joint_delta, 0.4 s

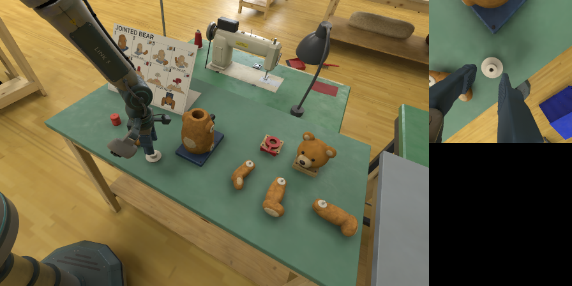R joints 47 59 98 0 23 -148, 411 -401 933, 0 0 -100, -98 -19 0, 46. Torso joints 411. Base. Camera -42 -672 1551, 65 7 -75, 17 -98 6

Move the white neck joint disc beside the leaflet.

R496555466505478500497
